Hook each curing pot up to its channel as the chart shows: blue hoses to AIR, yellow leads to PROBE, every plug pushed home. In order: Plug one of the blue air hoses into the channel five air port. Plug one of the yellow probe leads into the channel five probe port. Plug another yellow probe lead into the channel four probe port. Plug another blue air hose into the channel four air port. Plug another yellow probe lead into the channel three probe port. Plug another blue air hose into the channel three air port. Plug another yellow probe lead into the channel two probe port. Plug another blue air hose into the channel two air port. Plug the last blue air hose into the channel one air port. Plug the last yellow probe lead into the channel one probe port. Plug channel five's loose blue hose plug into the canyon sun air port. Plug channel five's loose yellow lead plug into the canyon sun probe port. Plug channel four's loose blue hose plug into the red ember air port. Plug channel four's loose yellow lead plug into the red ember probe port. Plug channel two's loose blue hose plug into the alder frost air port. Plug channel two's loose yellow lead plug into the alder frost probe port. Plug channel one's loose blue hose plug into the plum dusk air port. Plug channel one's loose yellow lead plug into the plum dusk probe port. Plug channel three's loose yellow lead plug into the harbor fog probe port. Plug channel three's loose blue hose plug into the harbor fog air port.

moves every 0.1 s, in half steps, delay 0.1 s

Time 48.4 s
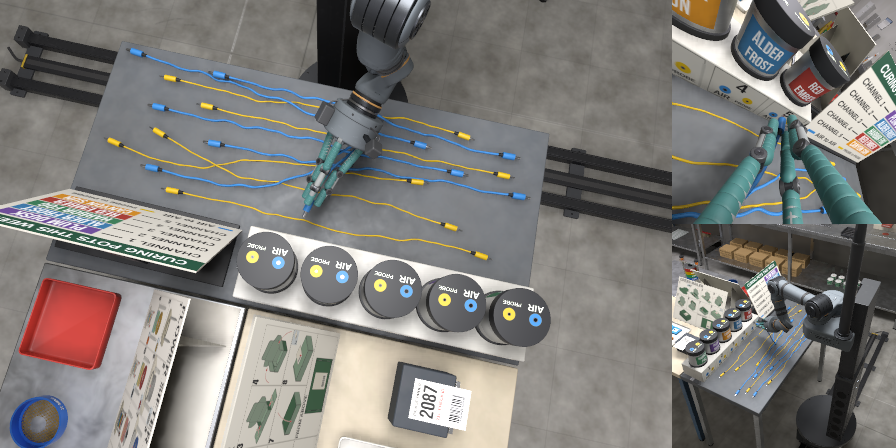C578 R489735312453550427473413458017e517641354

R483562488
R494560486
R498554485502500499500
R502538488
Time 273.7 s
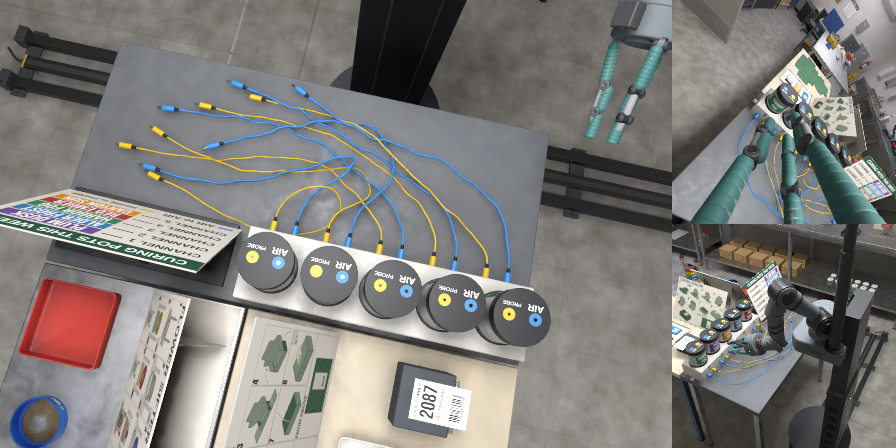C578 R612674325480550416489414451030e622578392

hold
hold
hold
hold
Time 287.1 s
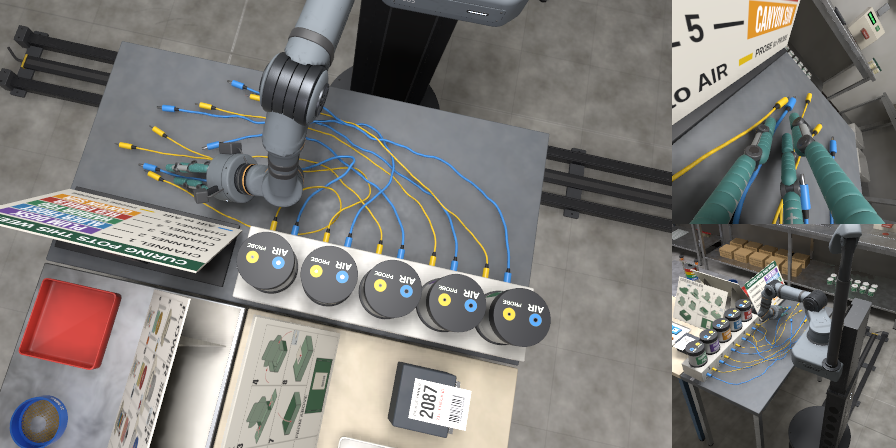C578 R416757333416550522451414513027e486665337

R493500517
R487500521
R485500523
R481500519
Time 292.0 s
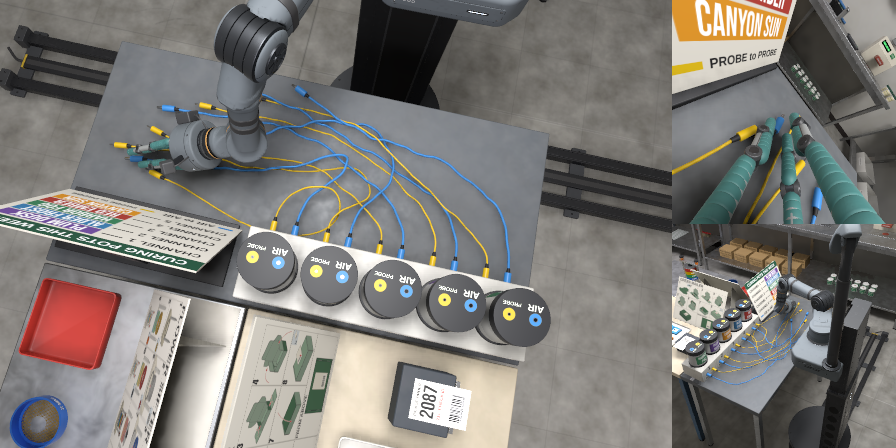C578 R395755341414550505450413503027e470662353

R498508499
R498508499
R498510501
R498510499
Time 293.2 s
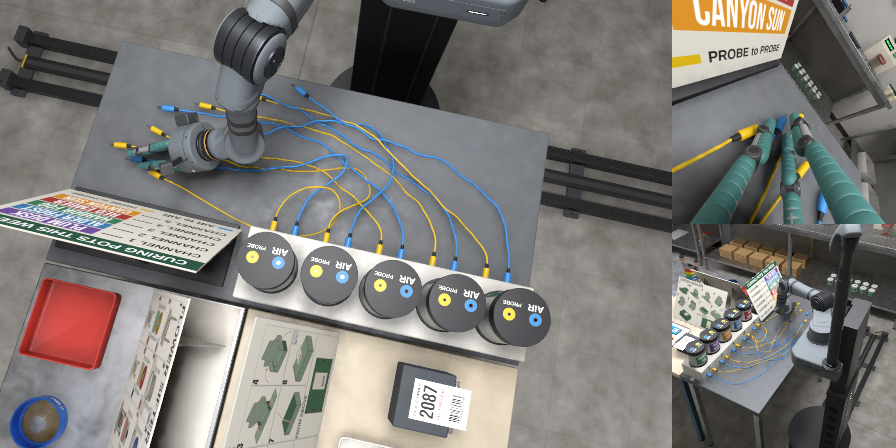C578 R395757341414550505450414503027e469664353

R501506498500500500474
R500508500
R500510500
R500510500
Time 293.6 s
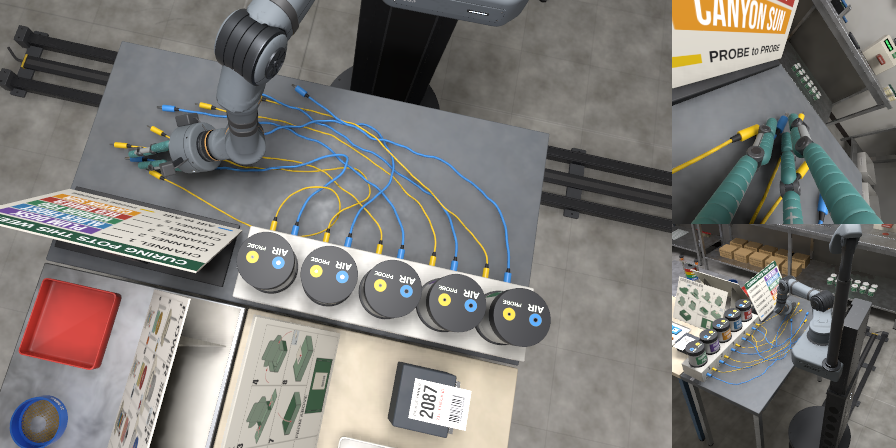C578 R395758341413550505450413503019e469665353

hold
hold
hold
hold
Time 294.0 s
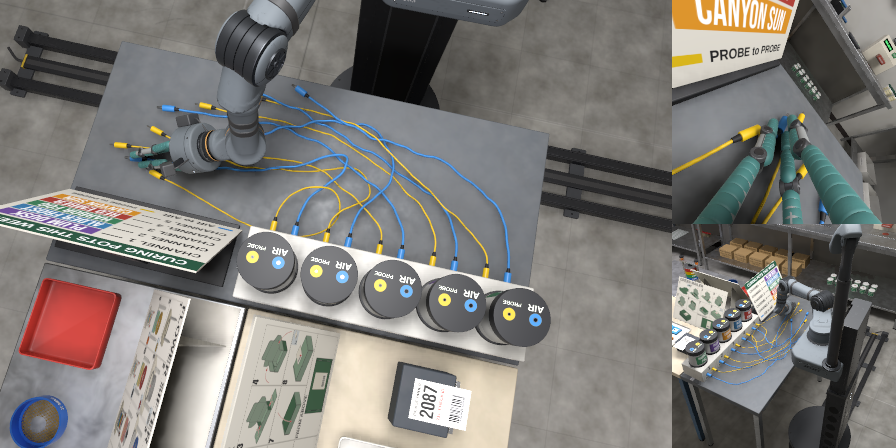C578 R395758341413550505450413503018e469666353

hold
hold
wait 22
R500496500499502498500
R502484499494506498500
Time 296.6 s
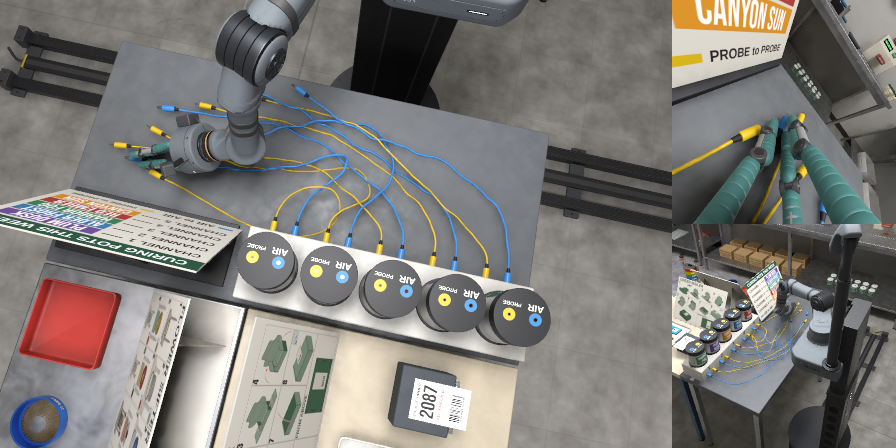C578 R395758341414550505450414504018e469665353

R509460499488512498500
R516442495484518497500
R528434492479522494500
R536434490477526493500
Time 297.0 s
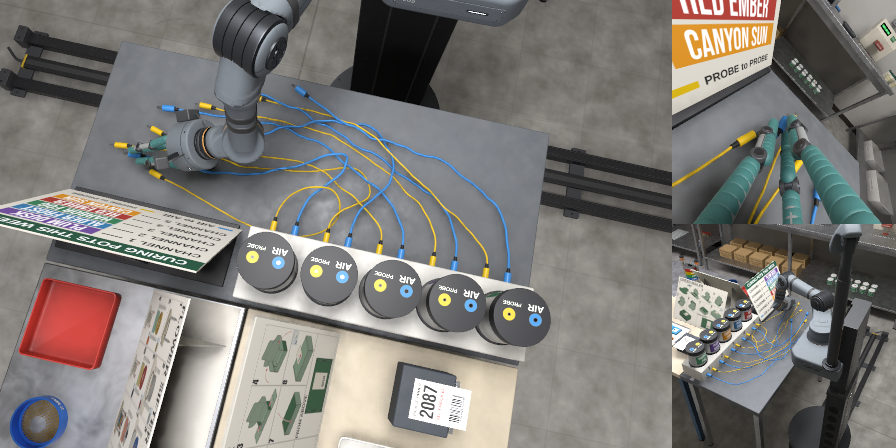C578 R398747340416554508449416520018e472653352

R545438489475528494500
R555442485475528494500
R557444486475528494500
R557444486475528494500
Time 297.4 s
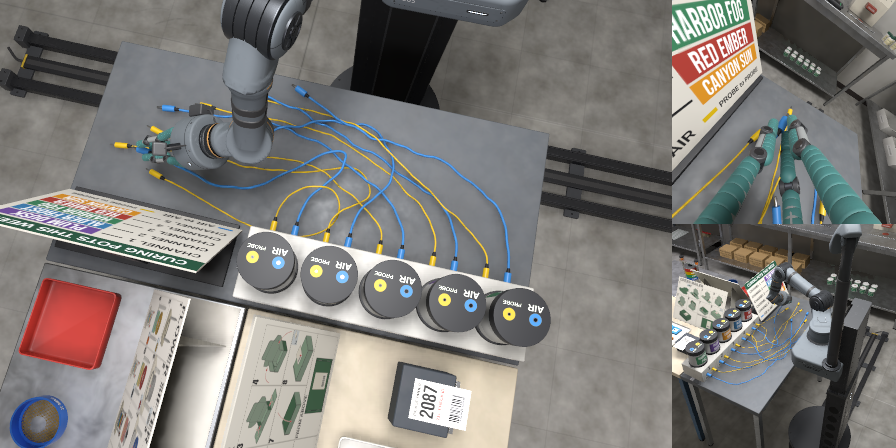C578 R409734338421559513452425545018e479637350

R559444487475528494500
R559446485475528494500
R562448483475528494500
R565452485475528494500
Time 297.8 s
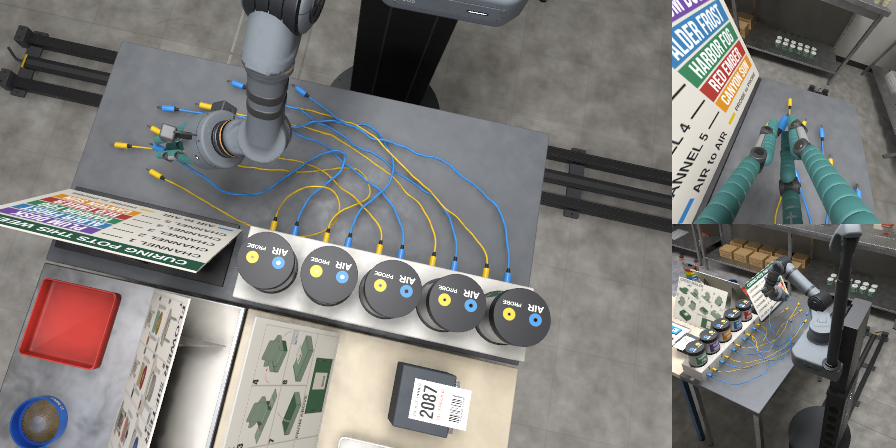C578 R422722334426565516460438568018e487623350

R572456484475528494500
R577460486475528494500e544458513
R582462483475526494500e545462516
R584462486475528492500
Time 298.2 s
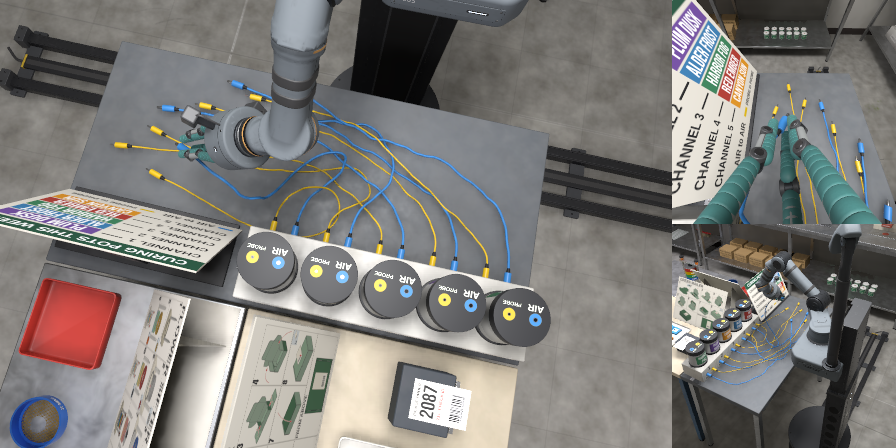C578 R438713331432571516473455585018e497614353

R586464485475528492500
R587466483475528494500
R587464483475526494500
R586464485475526494500
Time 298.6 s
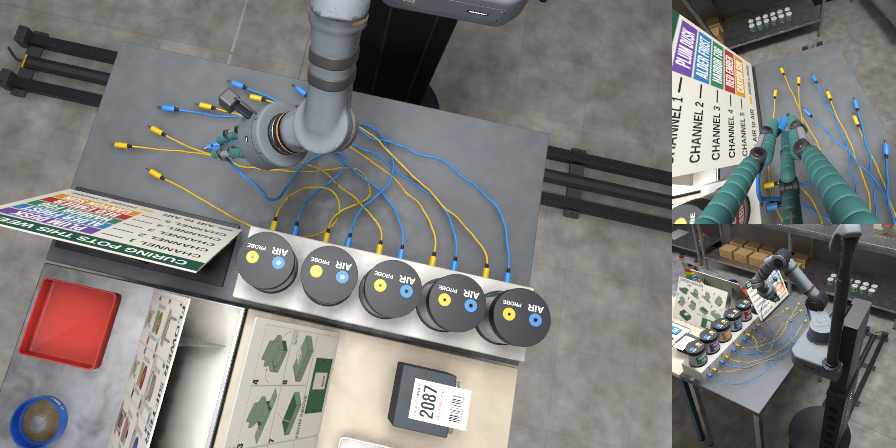C578 R456705327438577515489473596018e506605357

R584464484475528492500
R585466482475528492500
R584468478473526494500
R585470474475526494500
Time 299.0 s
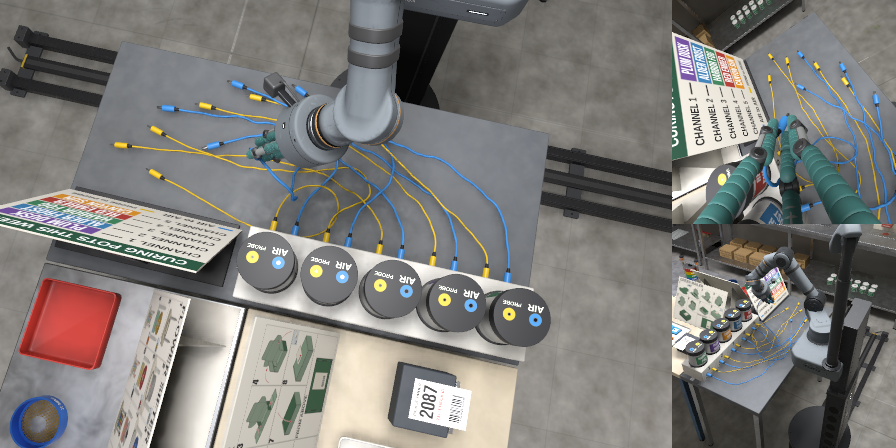C578 R474698323444582510508493599018e514599361

R583474467475528494500
R582478458475526494500
R581480454475526494500
R579478453473526494500e528504496
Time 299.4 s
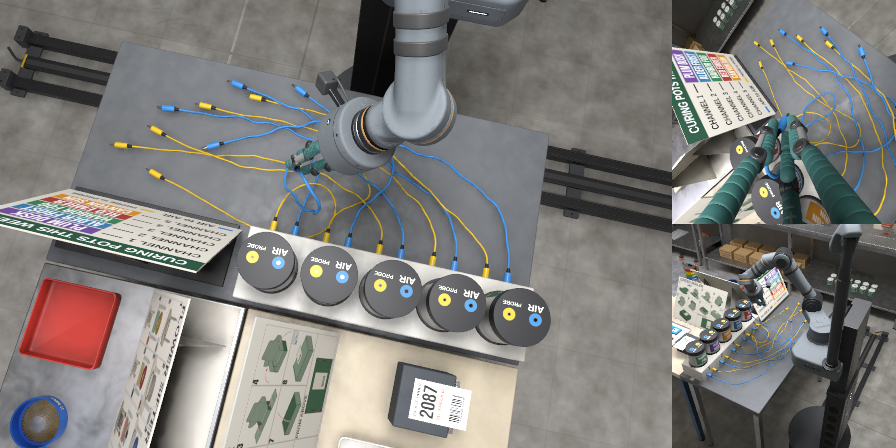C578 R492693315449586505528511595018e522598361

R579480453473526494500
R579480455473526494500
R579480453473524494500
R580480451475524494500
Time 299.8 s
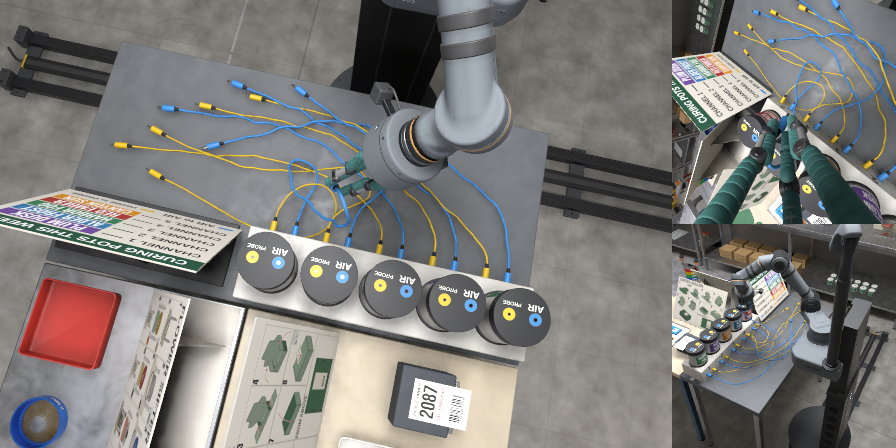C578 R509688305453588496546528584018e528598359

R578482451475526494500
R573488445475526494500
R566496435475524494500
R559502424475522494500
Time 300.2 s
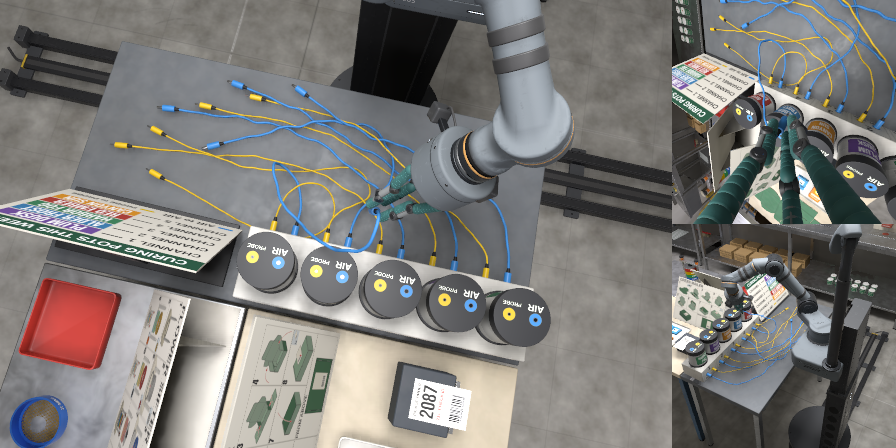C578 R525685293455589489563540567018e537601353

R554512414474522496500
R548518410474520496500
R541526414478518495500
R533532426482514497500
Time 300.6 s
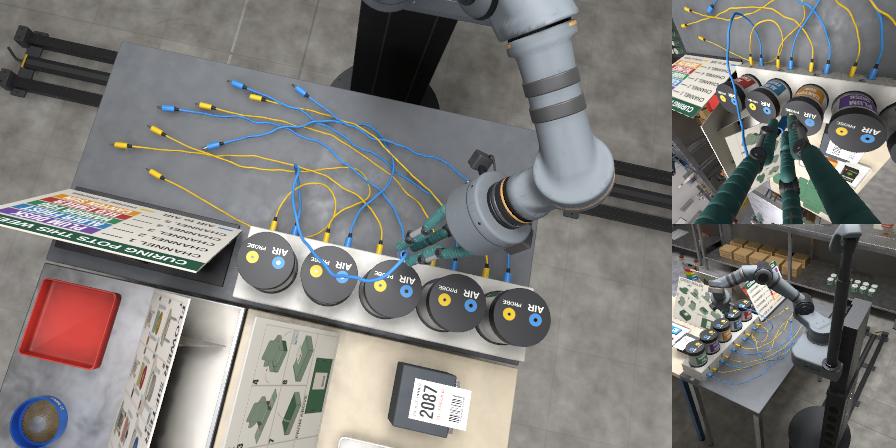C578 R536689275456588482574547548018e546610341

R519538445486510498500
R509538465490504499500
R501530482
R498522493e495520496
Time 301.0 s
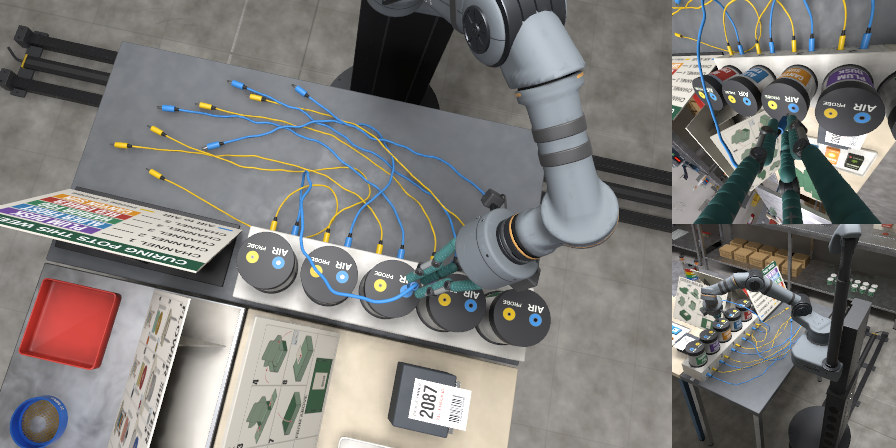C578 R539697266455587478577549541018e550617334

R499512498e497512497
Re498504501
hold
hold
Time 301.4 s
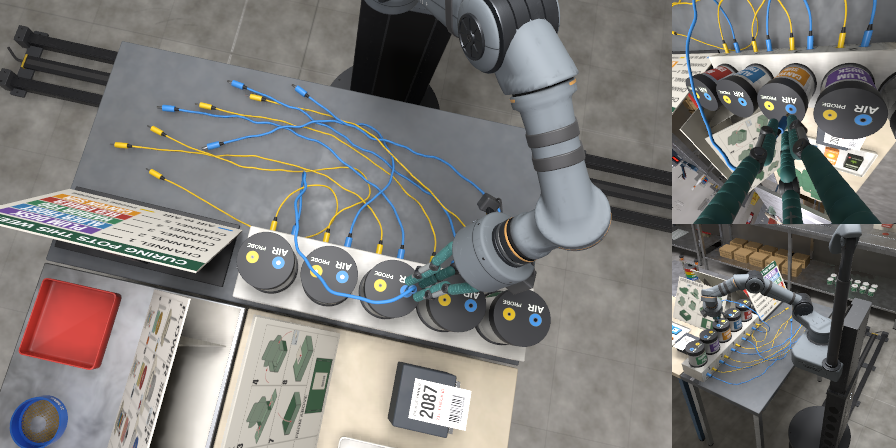C578 R539698266456587478576549541018e549618334

hold
hold
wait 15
R498510499496500501500
R498518499493500502500
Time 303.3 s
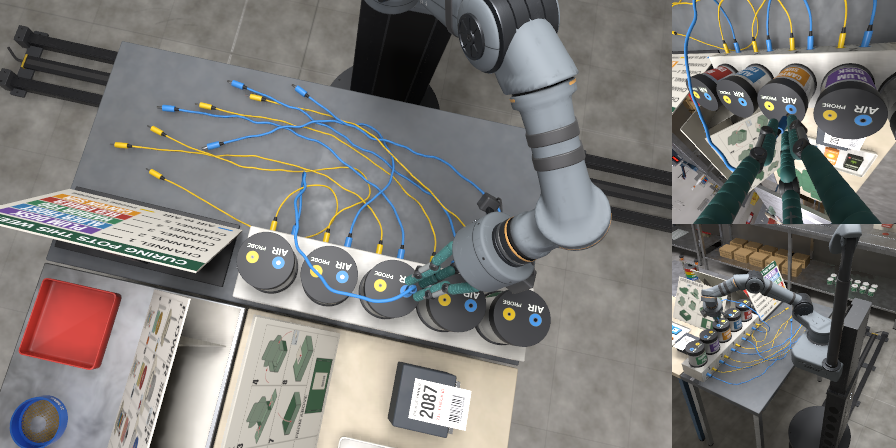C578 R539698266456587478576550541018e549619335

R498516501
R500510500498500499500
R500508500
R500508500
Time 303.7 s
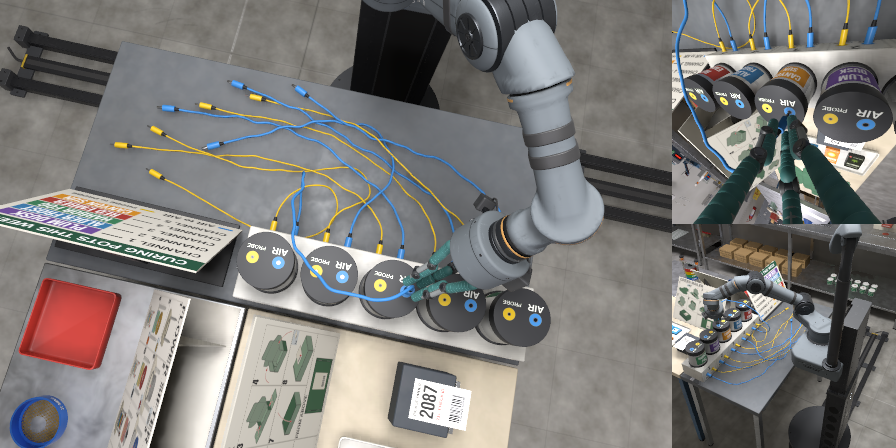C578 R538701266455586475576551540018e549620335

R500508500
R499508502
R499508502
R498508501
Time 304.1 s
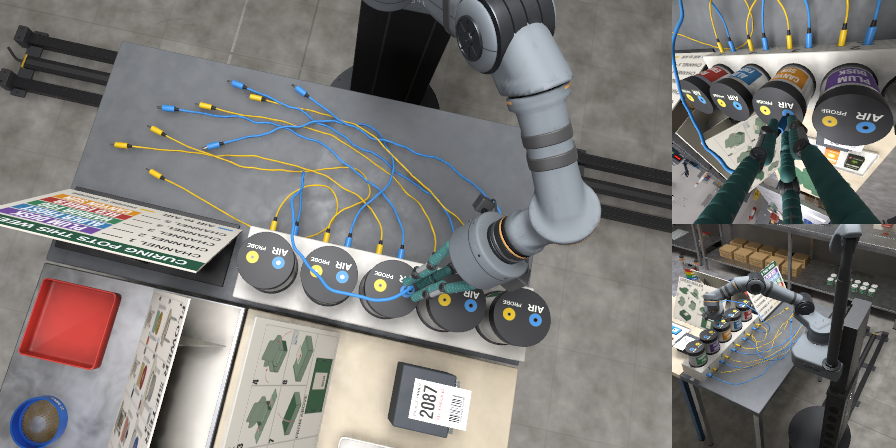C578 R539703266455586475576551540018e549620335

hold
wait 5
R498510501
R498516501
R498522501
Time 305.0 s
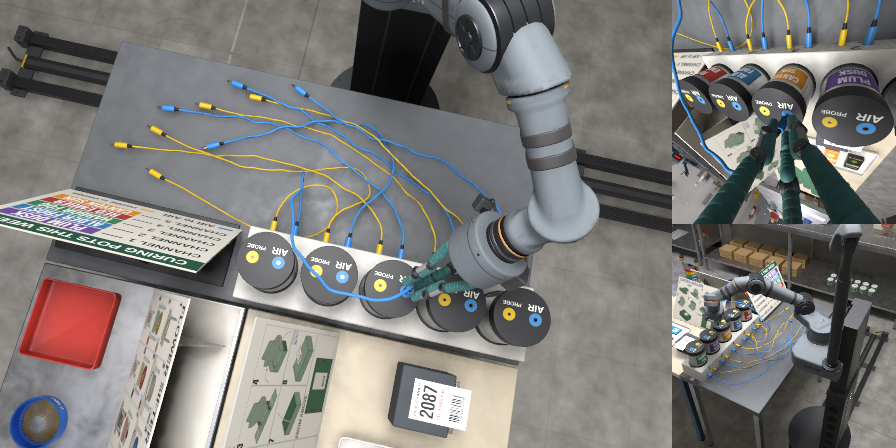C578 R539703266455586474576552540018e549621335

R496520501
R495520503
R496520501
R496520501
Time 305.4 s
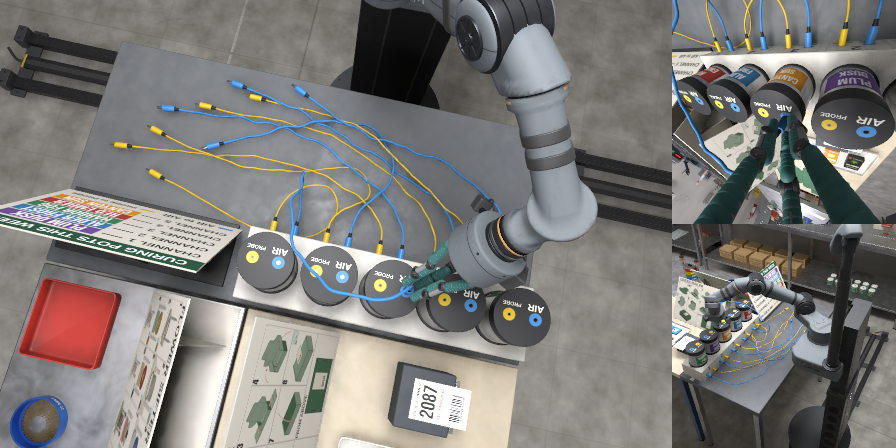C578 R539705266455585473576552539018e549621335

R496522501
hold
R495516503
R495518503
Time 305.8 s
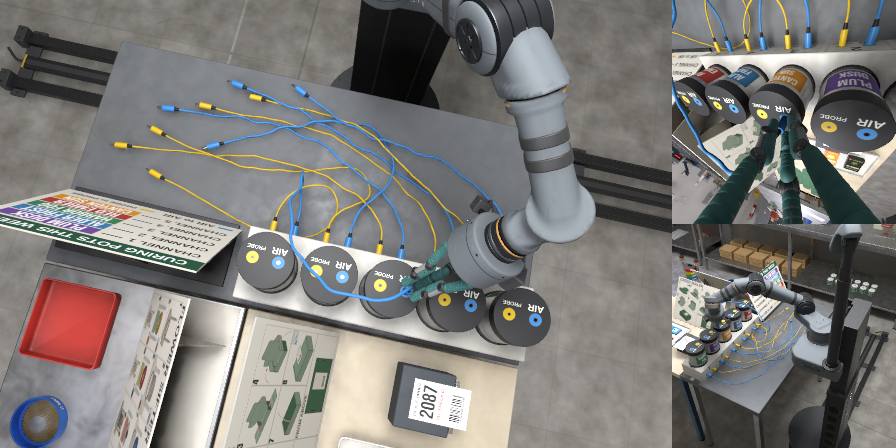C578 R539706266455585474576552539018e549622335

R495520503
R495522503
hold
hold
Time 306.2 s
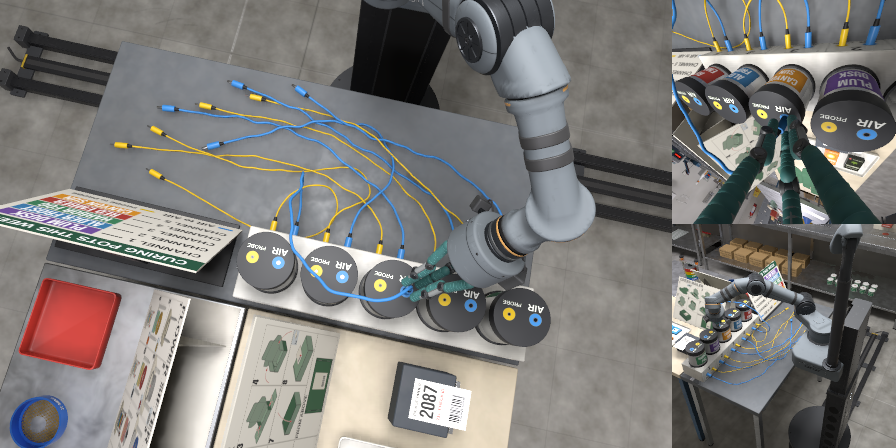C578 R539706266454585473575553539018e549622335

hold
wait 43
R498512501
R498504501505502497510
R500502500
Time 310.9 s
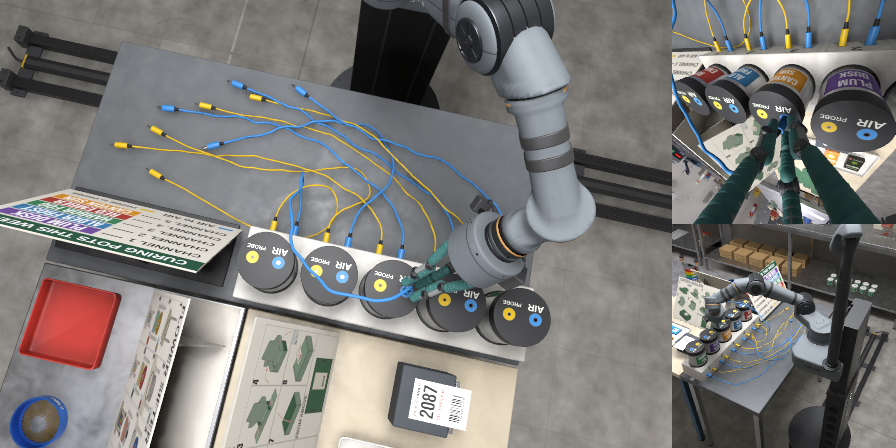C578 R539706266455585475576552540020e549621335

R500496500502502499510
R505490504
R509486505
R518474510
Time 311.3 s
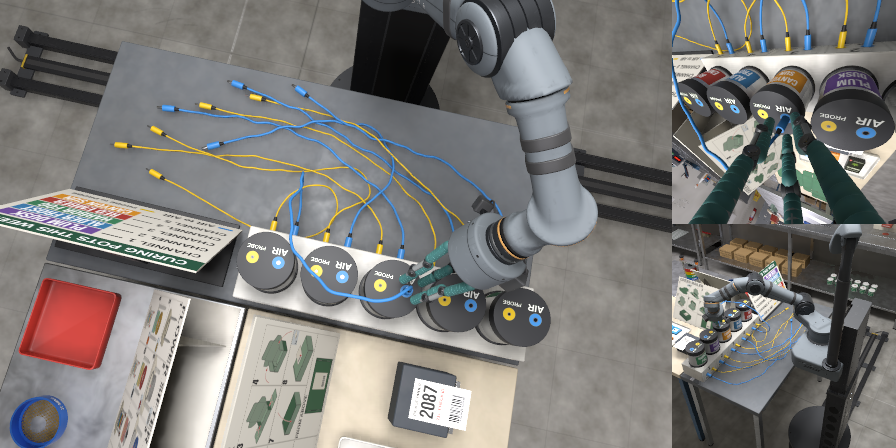C578 R539704267455586476576551540030e550621335

R527458515
R531446522502498501500
R529442528504496501495
R508454534510492501500
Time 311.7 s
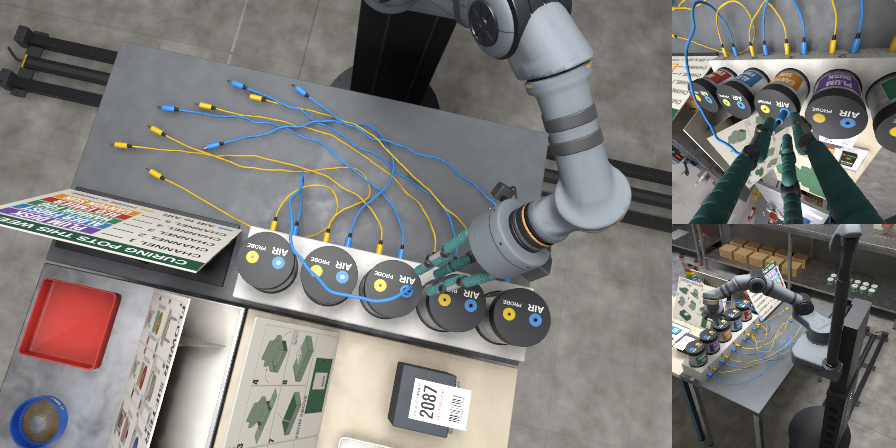C578 R545693271455586476576551541029e552614339

R486472538516486501500
R460490542520482502500
R444504546526478504500
R435510547529476502500
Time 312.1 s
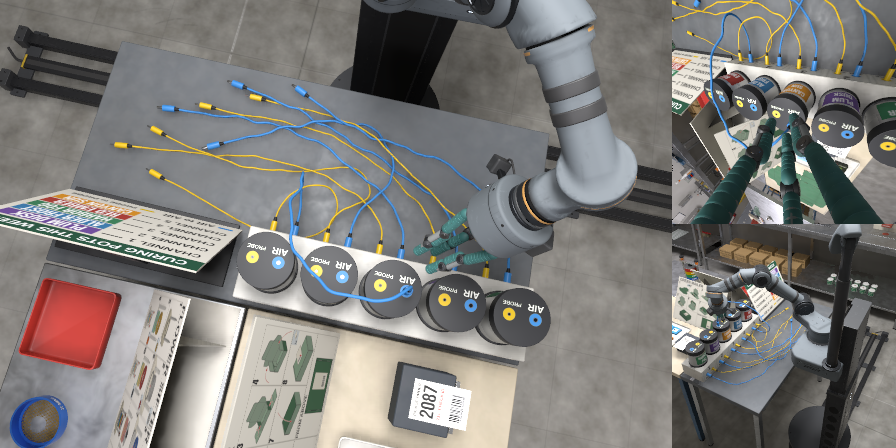C578 R539690280457588483568545558025e546608344

R435512547529476502500
R433512548529476502500
R433510548529476502500
R433512548529476502500
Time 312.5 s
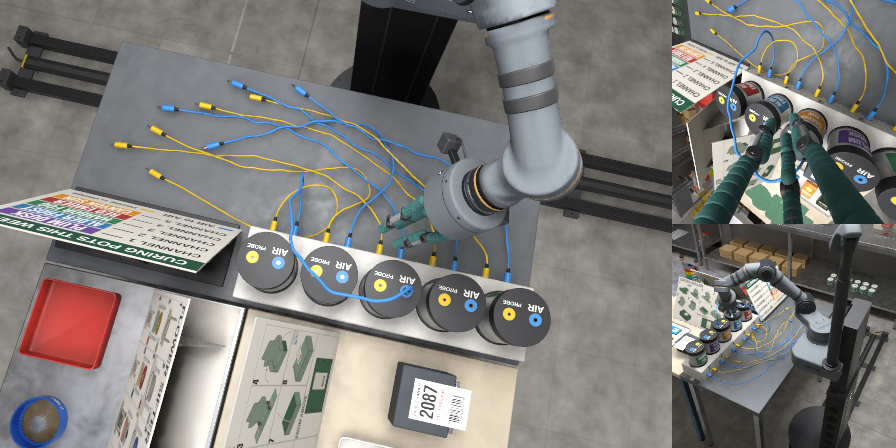C578 R524692291458590493554531578025e537605347

R435512549529476502500
R435510549529476502500
R435510547529474502500
R433510547529474502500
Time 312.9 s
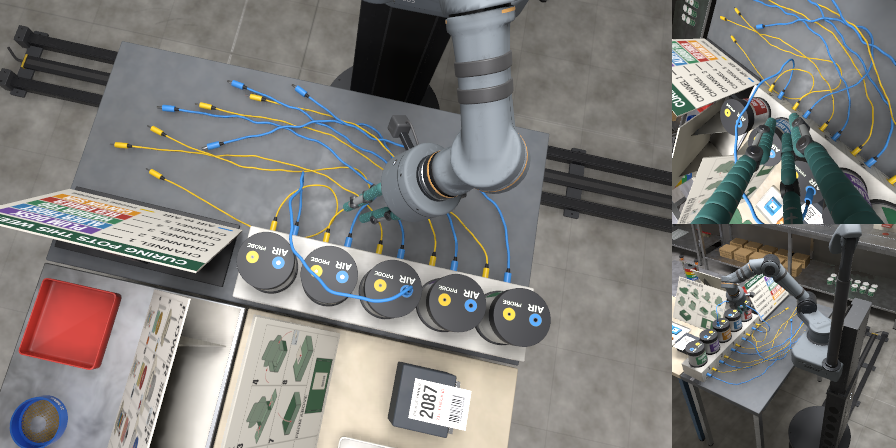C578 R510695301457590504537514592025e530603350

R433510548529476502500e467506505
R433510547528476504500
R433510548528476504500
R435510547529476502500
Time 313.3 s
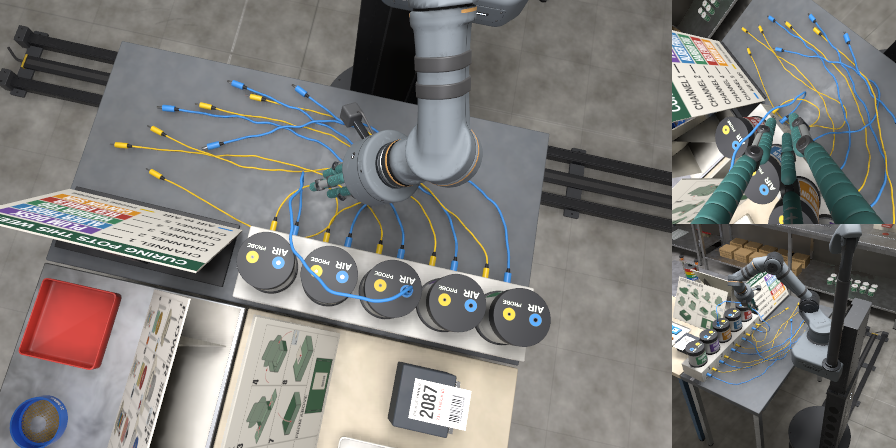C578 R496697312453587514519495598025e523603352

R433512547529476502500
R434514545529474502500
R433514542528474504500
R433522534526476504500
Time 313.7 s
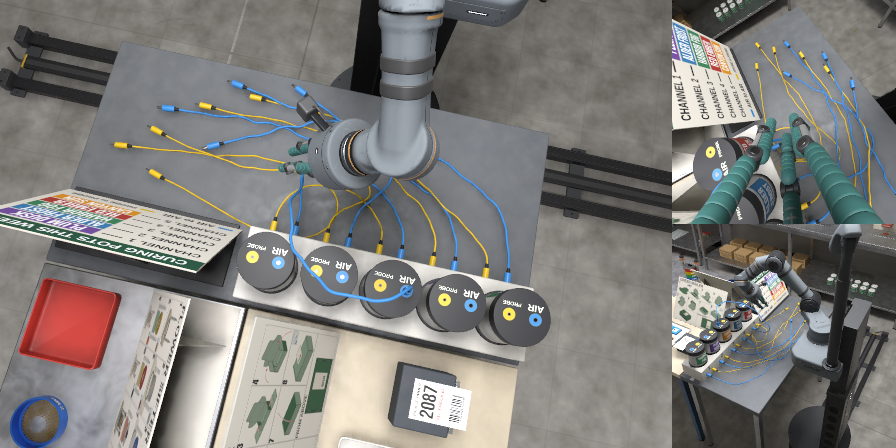C578 R481700321448582522501474597025e518604352

R432530523527476502500
R429538514529476502500
R429544507528474504500
R429548505526474504500
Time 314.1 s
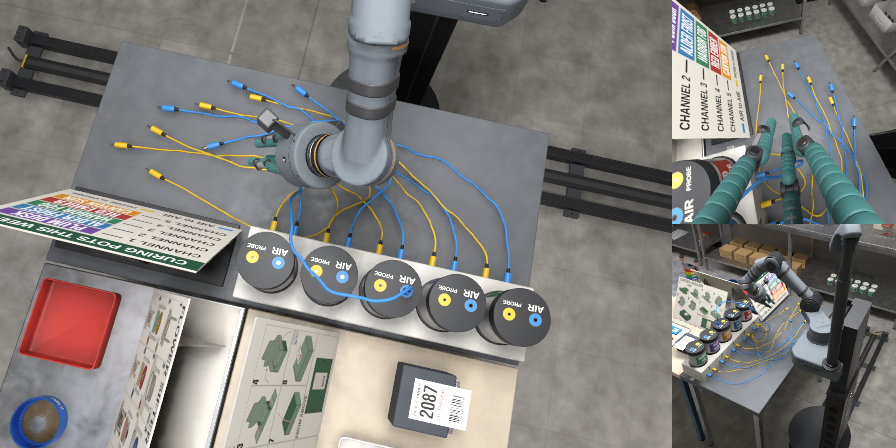C578 R466708325442576529484454588025e512610346

R430548504526474504500
R428548503526474504500
R429548501526474504500
R429548501526474504500
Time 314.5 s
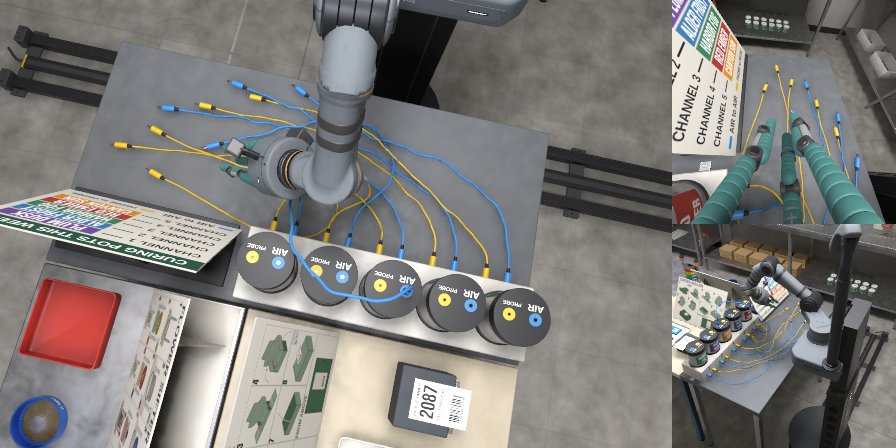C578 R450718326435568532470437572025e505622338

R429548501525474501500
R429548501525474501500e462564488
R429548501526474504500
R429548501526474504500
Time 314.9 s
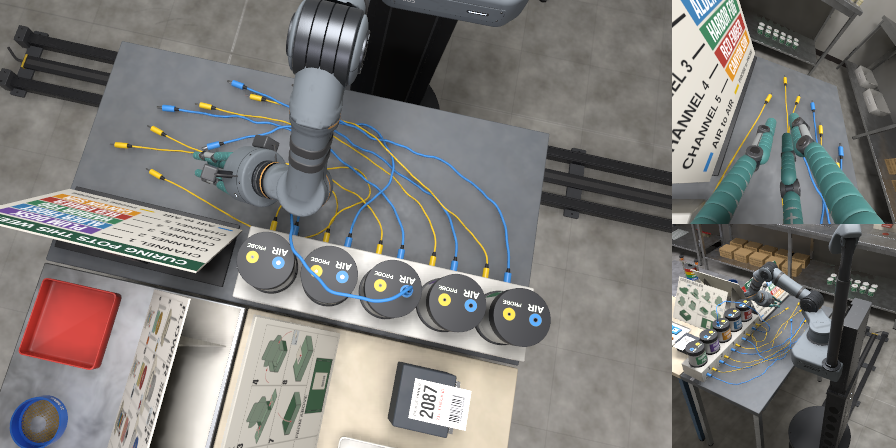C578 R435729327428561533459424551025e497635334

R429548501524474503500
R431548500524472503500
R432548502524474503500
R441552501520478502500
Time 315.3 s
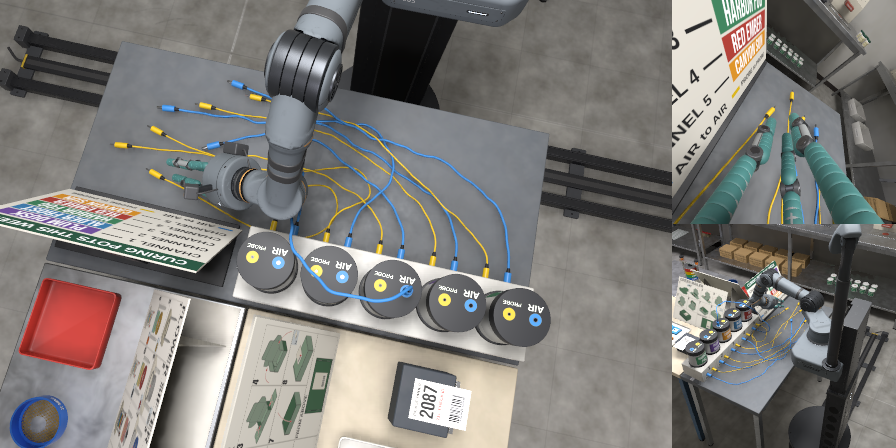C578 R419739328421553531453416526025e489649333

R451554502514484502500
R466552502506490502500
R479548502502494501500
R489536501
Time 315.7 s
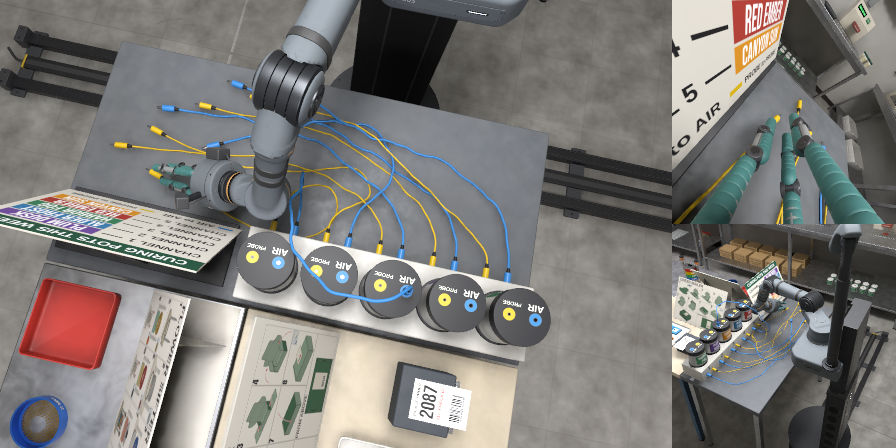C578 R411751329418550529452414516025e484662334

R496522501
R498510499
hold
hold
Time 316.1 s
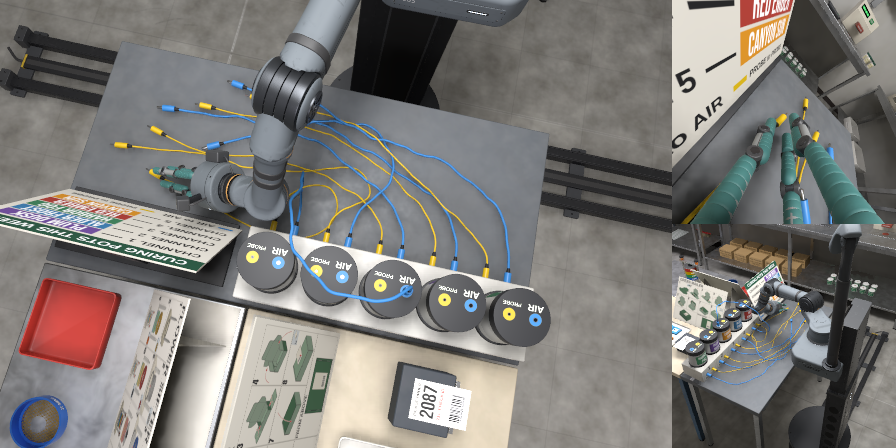C578 R411754329418550528452414516025e484665335

R500500500
R496500501498500501500
R491502503
R488502505498502501500
R489502503496502501500
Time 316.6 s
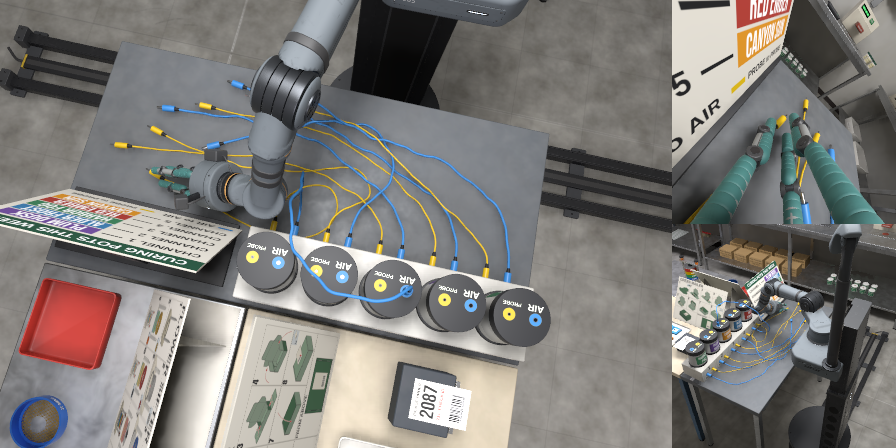C578 R409754330418550528453413518025e483666335

R491500503495500503500
R491500503495500503500
R489502503
R491504503498502501500
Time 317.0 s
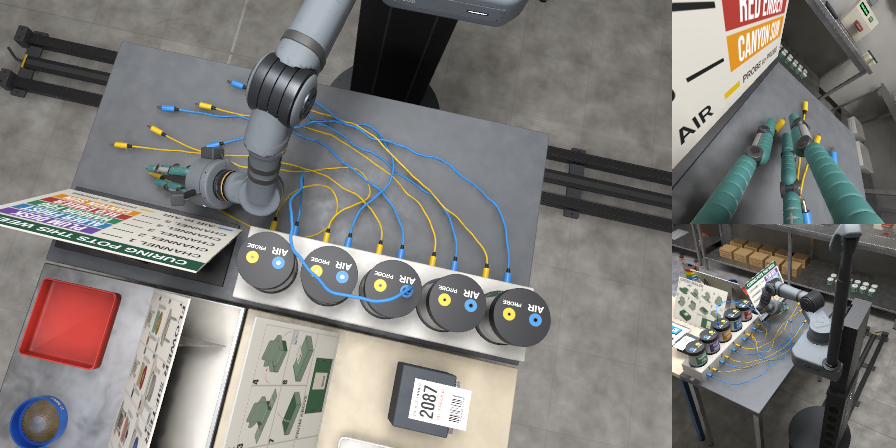C578 R407754331417550526454413521025e481666337

R495506503
R498508501500500500500
R498510499
R498510499
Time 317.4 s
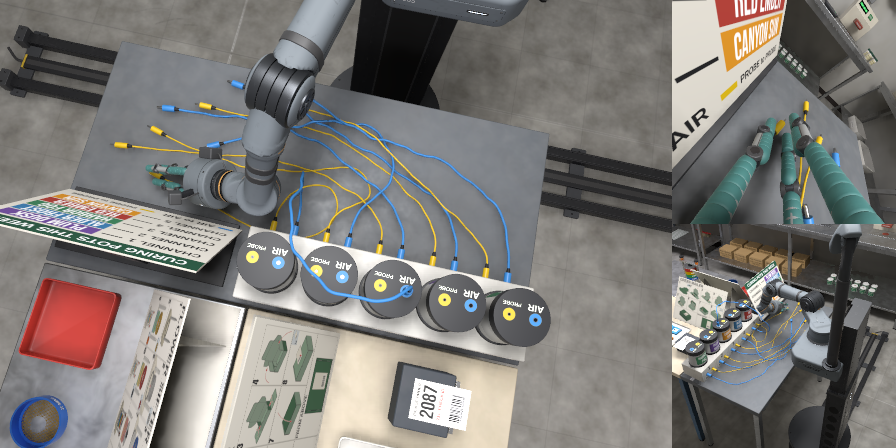C578 R406756331417550527455413521025e481668337

R498510499
R496508501
R498508501
R498510501
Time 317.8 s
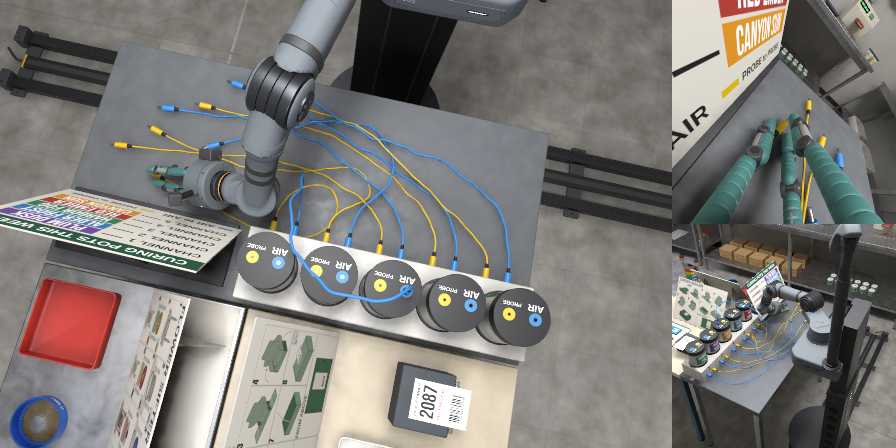C578 R405757331417550527455413521025e481670337

R500500500
hold
hold
hold
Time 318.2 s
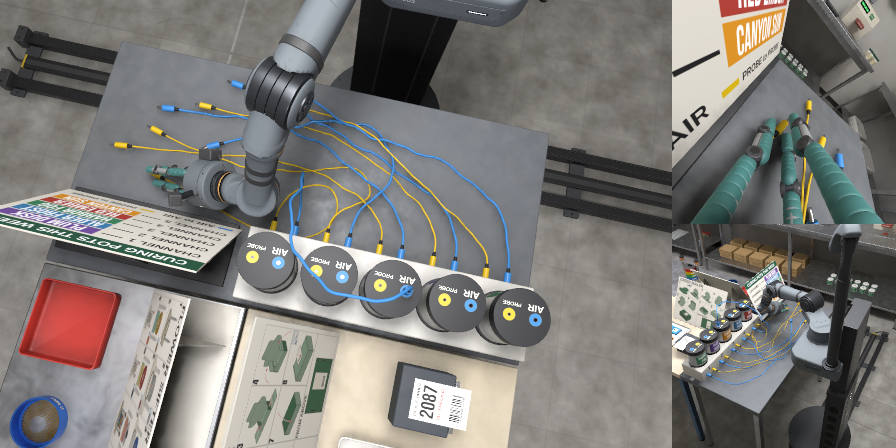C578 R405757331417550527455413521025e481670337

hold
hold
R500504500
R500506500500500500475
R501508498
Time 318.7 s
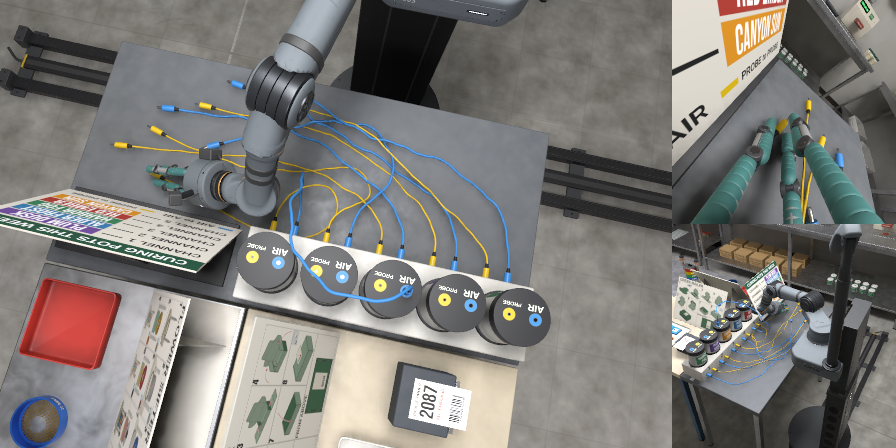C578 R405757331417550527455413521024e481670337

R499510498
hold
hold
hold
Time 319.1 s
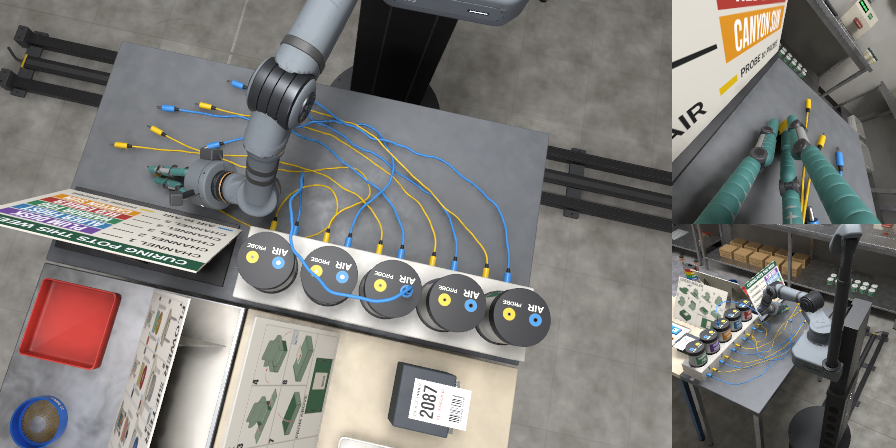C578 R406758332417549528455413521017e481671337

hold
hold
hold
hold
hold
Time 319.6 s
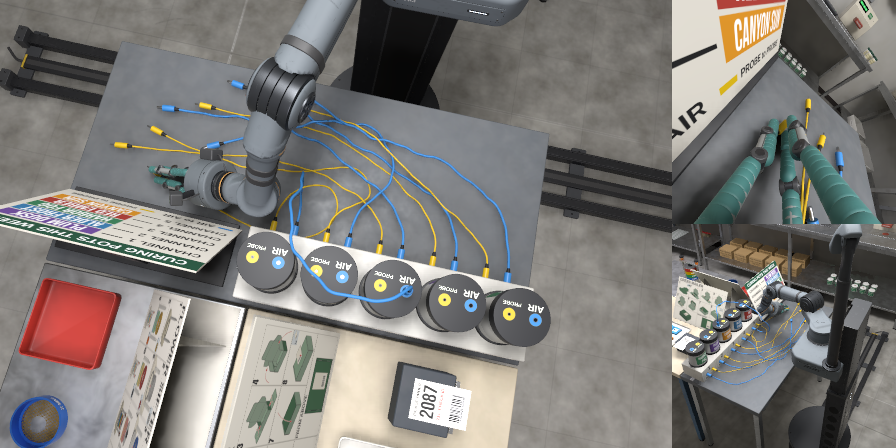C578 R406758332417549528455413521016e481671337

hold
hold
hold
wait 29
R500496494496500499500
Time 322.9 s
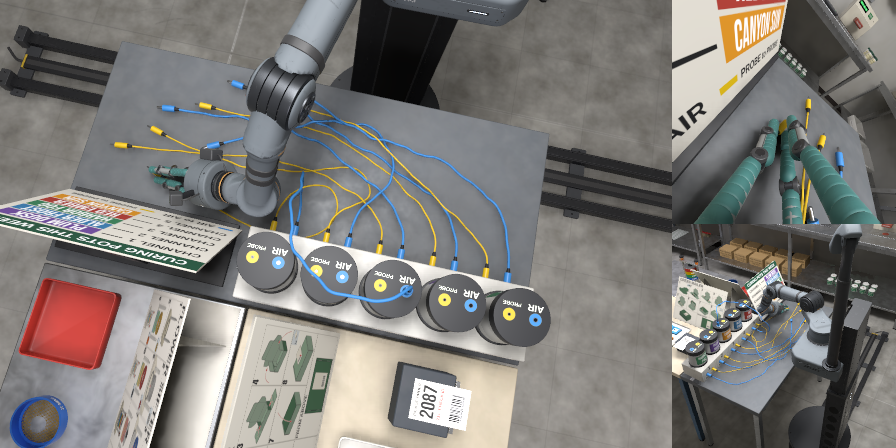C578 R405758332417549527455413521016e481671337

R502482492494504498500
R506458494492510498500
R514440494488516498500
R526430496484520499500
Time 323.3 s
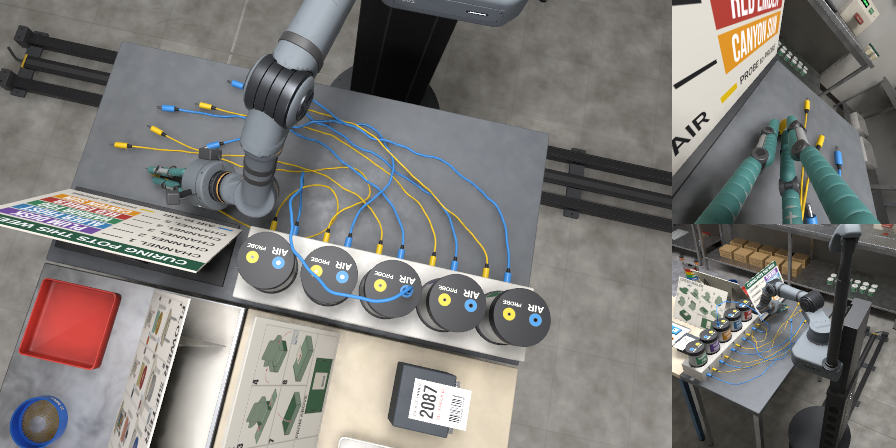C578 R406752330419552528455415528015e481661336

R535428496480522498500
R544430495477524499500
R549434496475526501500
R553438497474526503500
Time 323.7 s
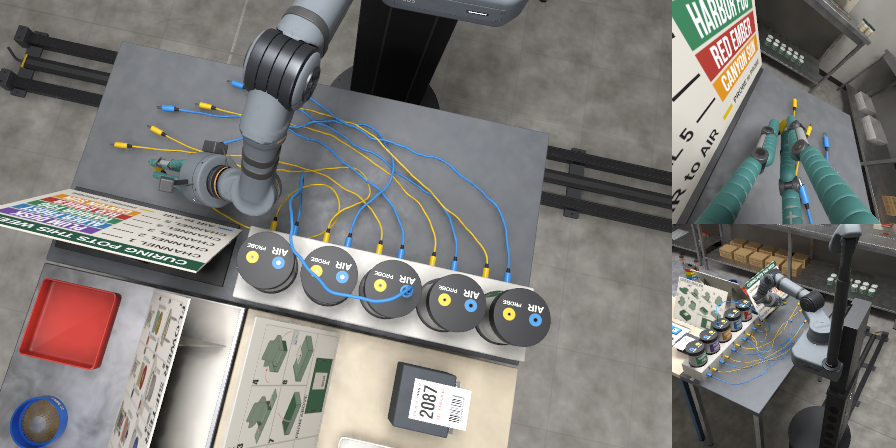C578 R415737329424558531460422548015e485644336

R553438497475526501500
R556440496473526500500
R558442495473526500500
R564444497475526501500
